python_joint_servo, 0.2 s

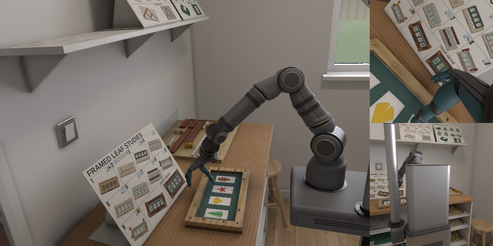R joints 15 27 34 107 -40 29 40, 506 108 63, -20 -1 -98, 98 6 -20, 81, tips 13 -10 103, 18 88 105, 3 89 105. Torso joints 558. Base. Camera 204 1066 702, 32 -88 -36, -95 -31 -7
arm.servo_j([0.268, 0.474, 0.588, 1.876, -0.694, 0.512, 0.705])
arm.gripper.move(0.081)
arm.move_thumb(0.013, -0.010, 0.103)
arm.move_index(0.018, 0.088, 0.105)
arm.move_middle(0.003, 0.089, 0.105)
torso.move(0.558)
base.move(0.000, 0.000, 0.000)

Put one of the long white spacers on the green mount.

arm.servo_j([0.310, 0.449, 0.591, 1.904, -0.682, 0.487, 0.680])
arm.gripper.move(0.071)
arm.move_thumb(0.013, -0.001, 0.104)
arm.move_index(0.018, 0.077, 0.106)
arm.move_middle(0.003, 0.080, 0.105)
